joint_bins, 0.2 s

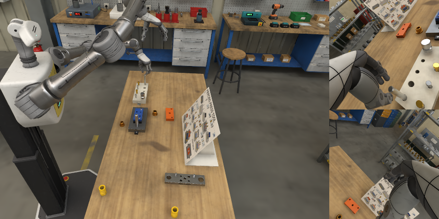R joints 121 23 -68 51 -100 92 -127, 659 130 573, 0 0 -100, 100 0 0, 104, tips 9 -10 133, 25 112 135, 7 113 135, -11 113 131. L joints 36 67 -25 79 95 -67 -39, 668 517 149, 0 0 -100, -71 71 0, 27, tips 15 -29 134, 26 -72 136, 7 -73 135, -11 -44 71. Torso joints 834. Base. Camera 424 -1035 1031, 20 75 -63, 97 -24 3

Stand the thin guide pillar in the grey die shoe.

128 128 128 128 128 128 128 255 128 128 128 128 128 128 128 128 128 128 128 128 126 127 128 127 127 130 127 68 128 128 128 128 128 128 128 128 128 128 128 128 128 128 128 128
